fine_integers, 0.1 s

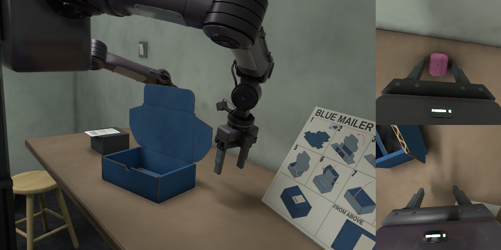R 453 -262 98, 0 21 -98, 100 1 0, 74. L 684 274 17, 37 2 -93, 4 -100 0, 70. Base. Camera -190 -928 427, 58 78 -23, 81 -59 4
45309,-26161,9787,-20997,-21245,-2248,7362,68369,27360,1719,-30749,-613,-5839,6991,0,0,0

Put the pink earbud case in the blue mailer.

45310,-26156,9781,-20996,-21243,-2237,7362,68357,27354,1702,-30752,-632,-5854,3591,3,-4,3
